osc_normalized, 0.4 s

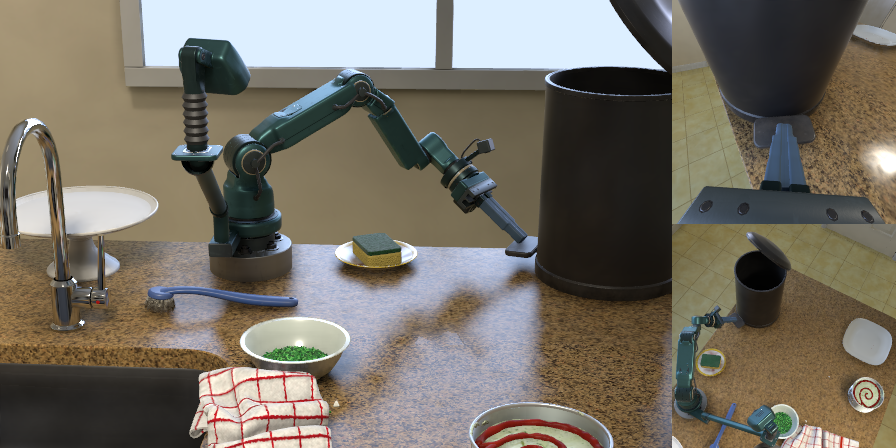R 479 64 49, 69 -45 -57, -55 -84 0, 0. Camera 321 -1866 720, -8 94 -32, 100 9 -1

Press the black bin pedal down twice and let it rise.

[0.000, 0.001, 0.056, 0.000, 0.000, 0.000, 0.99]
